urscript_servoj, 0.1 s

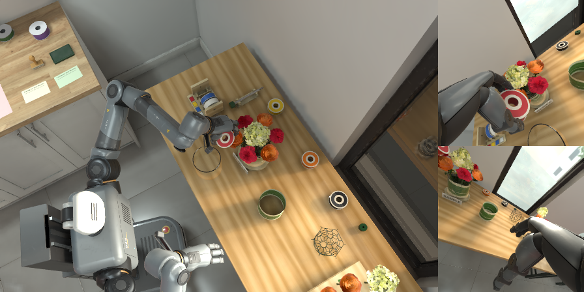R joints 67 91 -17 127 -83 99 -124, 381 -172 301, 0 1 -100, 100 0 0, 96, tips 17 -13 122, 29 106 123, 6 107 125, -18 107 121. L joints 103 84 -71 118 86 -91 74, 556 220 309, -3 0 -100, -95 -31 3, 69, tips 16 -5 123, 28 -90 124, 6 -91 124, -14 -43 56. Torso joints 579. Base. Camera 466 -313 1558, 5 37 -93, 97 -23 -4
servoj([1.1762, 1.5967, -0.2924, 2.2104, -1.4482, 1.7279, -2.1715]) # right
rq_move(0) # right
set_thumb([0.017, -0.013, 0.122]) # right
set_index([0.029, 0.106, 0.123]) # right
set_middle([0.006, 0.107, 0.125]) # right
set_ring([-0.018, 0.107, 0.121]) # right
servoj([1.8034, 1.4672, -1.2473, 2.0597, 1.4951, -1.5848, 1.2889]) # left
rq_move(71) # left
set_thumb([0.016, -0.005, 0.123]) # left
set_index([0.028, -0.090, 0.124]) # left
set_middle([0.006, -0.091, 0.124]) # left
set_ring([-0.014, -0.043, 0.056]) # left
set_torso([0.579])
set_base([0.000, 0.000, 0.0000])

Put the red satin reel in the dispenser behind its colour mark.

set_index([0.029, 0.106, 0.124]) # right
servoj([1.7957, 1.5844, -1.2936, 2.0858, 1.4602, -1.5538, 1.1414]) # left
rq_move(110) # left
set_thumb([0.018, -0.027, 0.122]) # left
set_index([0.027, -0.079, 0.124]) # left
set_middle([0.006, -0.081, 0.123]) # left
set_ring([-0.013, -0.043, 0.056]) # left
set_base([0.000, 0.000, -0.0004])
